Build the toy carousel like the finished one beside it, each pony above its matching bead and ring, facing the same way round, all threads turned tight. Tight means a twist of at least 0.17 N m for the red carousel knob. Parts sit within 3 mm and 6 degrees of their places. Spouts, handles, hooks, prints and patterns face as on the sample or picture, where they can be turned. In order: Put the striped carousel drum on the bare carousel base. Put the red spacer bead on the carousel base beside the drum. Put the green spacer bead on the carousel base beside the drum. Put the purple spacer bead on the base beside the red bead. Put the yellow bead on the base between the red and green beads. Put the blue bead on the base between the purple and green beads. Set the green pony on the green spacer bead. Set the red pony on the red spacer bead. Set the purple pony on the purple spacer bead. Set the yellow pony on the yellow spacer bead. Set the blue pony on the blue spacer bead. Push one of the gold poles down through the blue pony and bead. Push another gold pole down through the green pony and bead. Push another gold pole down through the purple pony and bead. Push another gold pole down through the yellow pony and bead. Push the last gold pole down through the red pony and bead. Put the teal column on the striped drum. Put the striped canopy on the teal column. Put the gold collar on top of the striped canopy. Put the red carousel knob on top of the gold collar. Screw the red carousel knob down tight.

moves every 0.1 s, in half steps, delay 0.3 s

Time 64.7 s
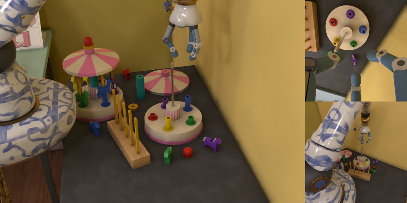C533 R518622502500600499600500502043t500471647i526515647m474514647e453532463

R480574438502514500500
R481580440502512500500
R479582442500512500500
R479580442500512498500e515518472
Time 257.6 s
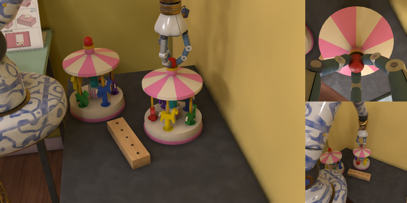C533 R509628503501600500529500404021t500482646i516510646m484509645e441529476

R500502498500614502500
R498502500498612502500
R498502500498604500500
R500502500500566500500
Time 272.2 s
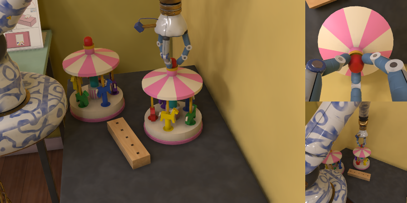C533 R509628503501600501542499591023t500481647i516510647m482511647e447535460

R498504500500544500500t500514493i480489488m519487489
R498504500500524500500e502502500
R500504500500510502500
hold
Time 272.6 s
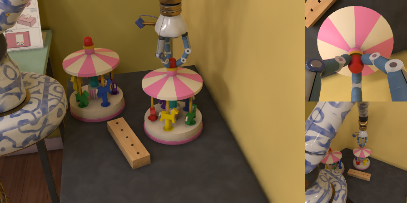C533 R509628503501600501574499567021t500482646i516509646m484511646e445533463

R498504498500500500500
hold
hold
R498504500500526500500
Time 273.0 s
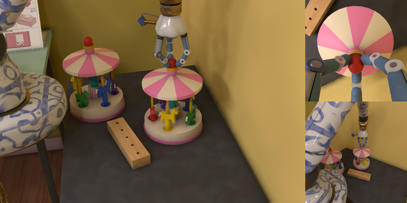C533 R509629503501600501581499558020t500482646i515509646m484510646e445533463

R498504500500554502500
R498504500500564502500m518486489
R498504498500562500500
R498504498500544500500
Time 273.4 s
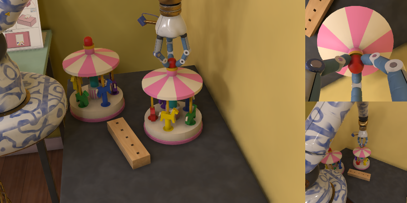C533 R509629503501600501589498546020t500482646i515509646m484510646e445532465

R498504498500524502500
R498504500500510502500
hold
hold
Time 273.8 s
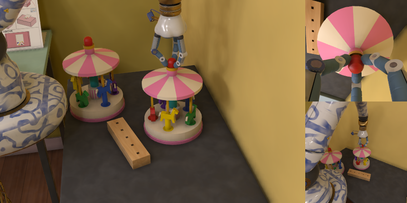C533 R509629503501600501599498511020t500482646i515509646m484510646e444531467

R498504498500530500500
R498504498500558500500
R498504500500548500500
R498504500500528500500
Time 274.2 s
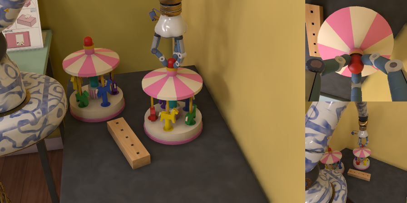C533 R509629503501600501600499502020t500482646i515509646m484510646e444531469

hold
R498504498500502502500
hold
hold
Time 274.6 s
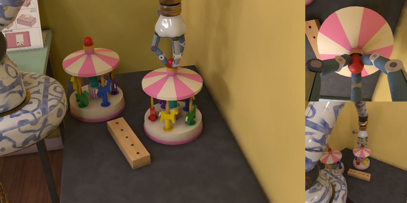C533 R509629503502600501596499472020t500482646i515509646m484510646e443530471

R498504500500546500500
R498504500500588500500e495496515
R498504500500568500500t500515493i480490489m517486490
R498504500500534502500
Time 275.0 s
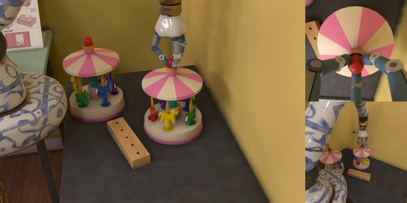C533 R509629503501600501594499466020t500482646i515509646m484510646e443530472

R498504500500512502500
hold
R496504499500500500500
hold
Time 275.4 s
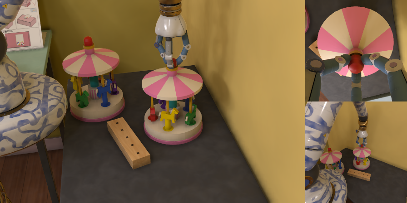C533 R509628503501600500572499431020t500482646i515509646m484510646e442530473

hold
R498504500500542500500
R498504500500580500500
R498504500500564502500
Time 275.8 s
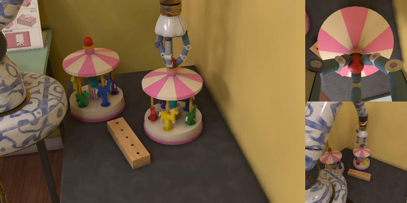C533 R509629503501600500571499430020t500482646i515509646m484510646e442530473

R498504500500532502500
R498504500500512500500
hold
hold
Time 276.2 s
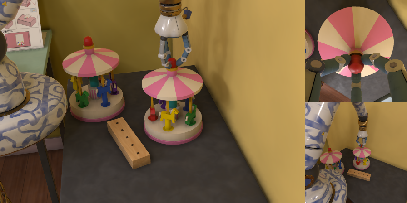C533 R509629503501600500536500407020t500482646i515509646m484510646e441529477

R498504500500544500500
R498504500500584500500
R498504502500566502500
R498504502500532502500
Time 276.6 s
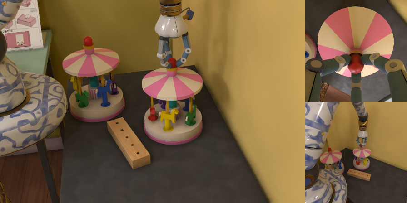C533 R509629503501600500528500404020t500482646i515509646m484510646e441529478

R498504500500512500500
hold
hold
R498504502500546502500
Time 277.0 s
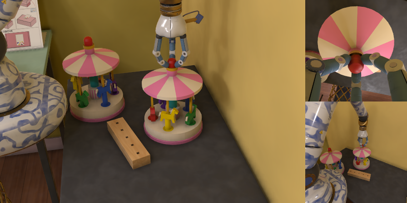C533 R509629503501600500488500401020t500482646i515508646m484510646e440529480

R498504502500584502500e500502512
R498504502500566500500
R500504500500534500500t500515492m516485490
hold
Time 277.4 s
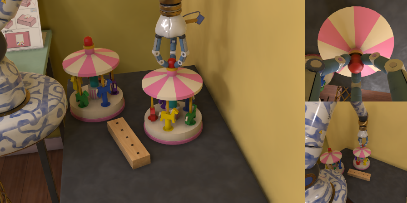C533 R509629503501600500465500407020t500482646i516508646m484510646e440529481

hold
R500504500500526500500
R500504502500546500500
R500504502500538500500i479492489m515484490
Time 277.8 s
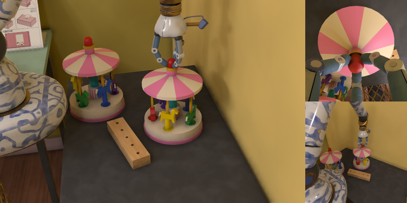C533 R509629503501600500444501417021t500481646i516508646m485510646e440529482

R500504500500522500500
R500504500500510500500
Ri477493489m516491491
hold
